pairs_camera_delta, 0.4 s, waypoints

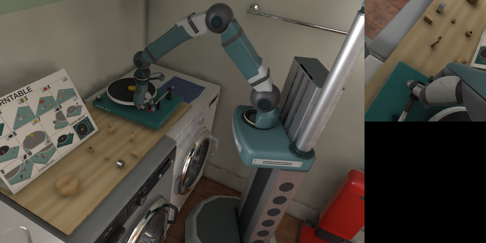R -159 -75 1268, 27 37 89, -56 81 -17, 0, tips 52 53 114, 21 49 122, 5 43 114. Base. Camera 1678, 9 -79 -60

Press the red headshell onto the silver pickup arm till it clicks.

position x=-2 y=+2 z=-3 rotation rx=+0.0 ry=-0.4 rz=-0.3 thumb thumb_x=-5 thumb_y=+0 thumb_z=+2 index index_x=+0 index_y=-2 index_z=-1 middle middle_x=+0 middle_y=+0 middle_z=+0 | base forward=+0 left=+0 turn_left=+0.0
